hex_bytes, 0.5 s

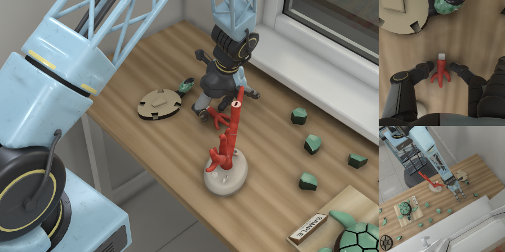R 75 920 987, -12 98 18, 78 -1 62, 36, tips 0 -31 175, 30 125 157, 0 29 178, -30 125 157. Base. Camera 945, 1 71 71, 100 -1 0

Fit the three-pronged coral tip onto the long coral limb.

8018027E9800800800D0C8008488078008008008007BF801800800800800800800
